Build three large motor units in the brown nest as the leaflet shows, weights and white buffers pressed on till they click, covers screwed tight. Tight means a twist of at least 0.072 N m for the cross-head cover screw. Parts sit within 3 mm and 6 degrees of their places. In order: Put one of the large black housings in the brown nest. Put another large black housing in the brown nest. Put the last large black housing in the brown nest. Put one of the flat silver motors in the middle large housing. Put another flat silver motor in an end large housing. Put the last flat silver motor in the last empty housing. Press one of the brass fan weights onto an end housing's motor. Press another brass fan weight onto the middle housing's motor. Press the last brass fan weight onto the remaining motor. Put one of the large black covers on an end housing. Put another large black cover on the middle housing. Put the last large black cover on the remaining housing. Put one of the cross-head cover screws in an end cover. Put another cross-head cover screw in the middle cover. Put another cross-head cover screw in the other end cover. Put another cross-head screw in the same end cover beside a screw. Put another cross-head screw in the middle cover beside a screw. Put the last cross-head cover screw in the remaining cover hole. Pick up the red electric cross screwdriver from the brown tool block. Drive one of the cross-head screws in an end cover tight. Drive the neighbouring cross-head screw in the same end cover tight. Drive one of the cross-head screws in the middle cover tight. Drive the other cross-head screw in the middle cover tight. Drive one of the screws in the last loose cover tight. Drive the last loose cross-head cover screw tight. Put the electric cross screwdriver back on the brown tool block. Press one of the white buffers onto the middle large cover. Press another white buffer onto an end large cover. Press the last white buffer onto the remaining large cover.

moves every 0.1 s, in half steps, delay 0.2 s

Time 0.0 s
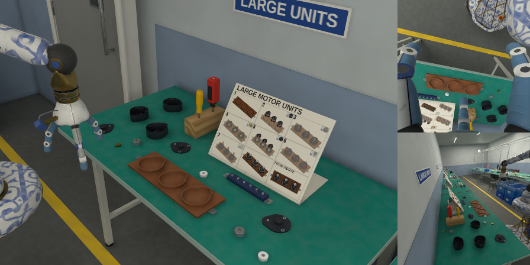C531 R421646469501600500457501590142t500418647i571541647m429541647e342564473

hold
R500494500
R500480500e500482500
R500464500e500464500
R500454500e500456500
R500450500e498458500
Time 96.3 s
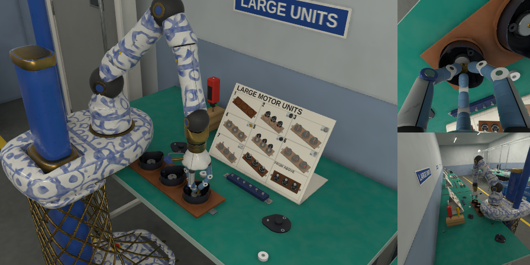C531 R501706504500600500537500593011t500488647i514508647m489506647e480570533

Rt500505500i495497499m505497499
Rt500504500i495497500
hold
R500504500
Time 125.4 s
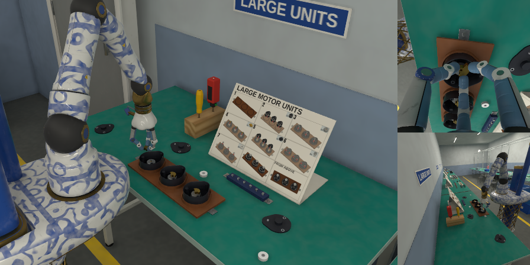C531 R456700555500600500592499539017t500484646i515509646m486508647e426569523

R512522491498470500500
R502516498498486500500
Ri497497498
hold
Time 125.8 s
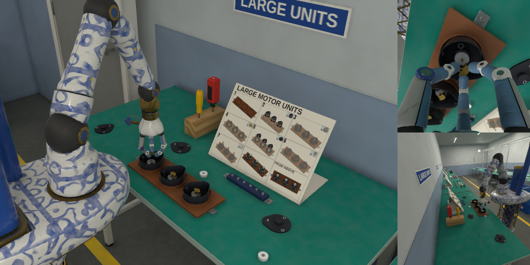C531 R461704551500600500574500567017t500484646i515509646m486508647e436569521

hold
hold
R500504502500498500500
R498508502
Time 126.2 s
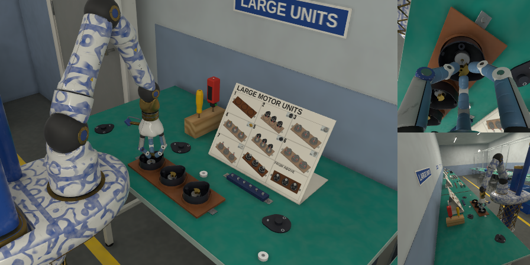C531 R461704550500600500574500567017t500484646i515509646m486508647e436570521

R496510502500496500500
R494508502
R496506502
R500506502
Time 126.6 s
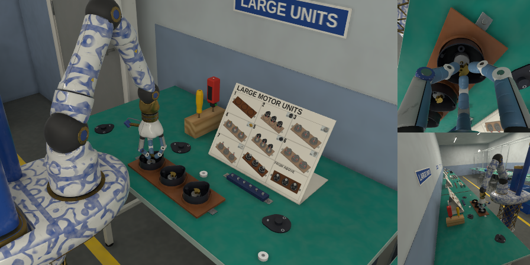C531 R461706551500600500572500569017t500484646i515509646m486508647e436571522

R500506500
R500506500
R500504500
R500506500
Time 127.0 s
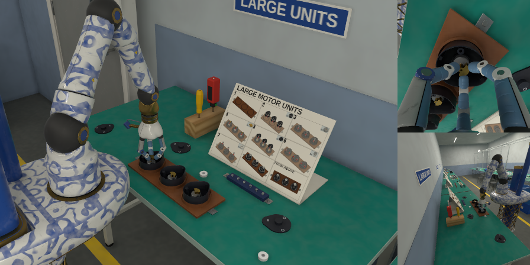C531 R460707551500600500572500569017t500484646i515509646m486508647e437572523

R500508500
R500510500
R500510500
R500500500
